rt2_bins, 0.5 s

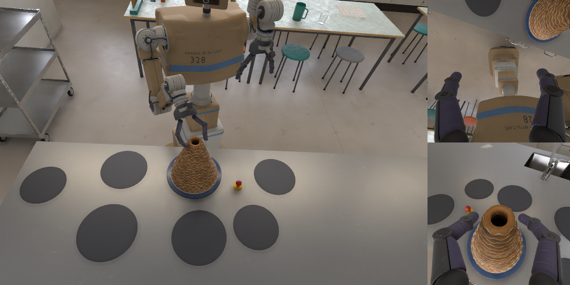R 522 -212 238, 83 10 -55, 12 -99 0, 68, tips 0 -43 146, 0 42 146. L 399 71 412, 1 0 -100, 0 -100 0, 126, tips 0 75 146, 0 -74 147. Base. Camera 1115 -416 994, -57 28 -77, 35 93 8

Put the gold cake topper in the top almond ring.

0 129 154 156 128 128 140 164 128 136 128 128 119 128 128 128 128 128 128 128 0 128 128 128 128 128 128 128 128 128
